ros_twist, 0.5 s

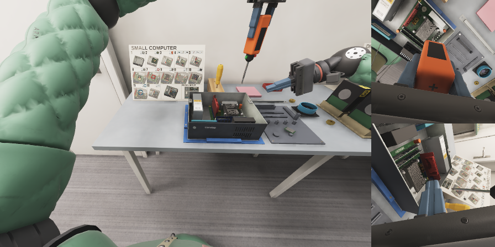R 629 -244 178, 0 88 -47, -1 47 88, 0. L 687 -153 343, 0 -1 -100, 58 -82 1, 42. Base. Camera 144 8 394, 74 11 -67, 15 -99 -1

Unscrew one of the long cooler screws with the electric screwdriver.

right_twist: {linear: {x: -0.001, y: 0.000, z: 0.000}, angular: {x: 0.00, y: 0.00, z: 0.00}}
right_gripper: {position: 0.000}
left_twist: {linear: {x: -0.094, y: -0.039, z: -0.090}, angular: {x: -0.01, y: -0.01, z: -1.11}}
left_gripper: {position: 0.032}
cmd_vel: {linear: {x: 0.000, y: 0.000}, angular: {z: 0.000}}
